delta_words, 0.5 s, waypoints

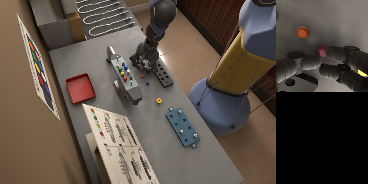R 66 760 587, -12 99 7, -82 -14 56, 2, tips 0 -14 159, 15 14 161, -15 7 158. Base. Camera 769, 5 86 50, 100 -6 0

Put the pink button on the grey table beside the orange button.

R left 1 up 1 away 1 open 9t500496500i500504500m500506500 B500500500
